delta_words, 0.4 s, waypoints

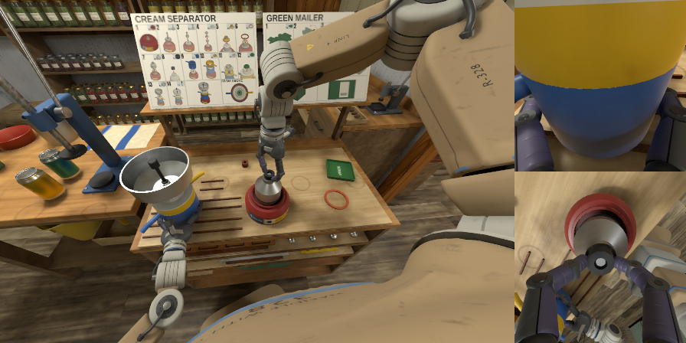R 39 406 369, 0 100 0, 61 0 -80, 27, tips 0 -22 146, 0 22 146. L -281 554 329, -25 19 95, 97 0 26, 126, tips 0 72 146, 0 -73 146. Base. Head -24 47. Camera 606, 0 73 68, 100 0 0

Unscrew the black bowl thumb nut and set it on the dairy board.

R up 2 ccw 52 close 15t500515495i500478492 L down 1 tipaway 0 close 13t500457504i500573497 B500500500
